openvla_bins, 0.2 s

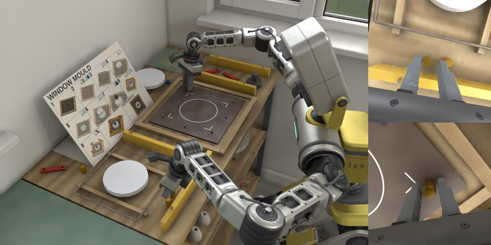R 13 -161 1671, -12 82 56, -54 -53 66, 26. L -50 210 1181, -29 63 72, 46 -58 68, 25. Base. Camera 1773, -2 -77 -64

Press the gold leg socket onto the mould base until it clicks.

128 122 123 128 128 128 60 128 136 135 128 128 128 58 128 128 128
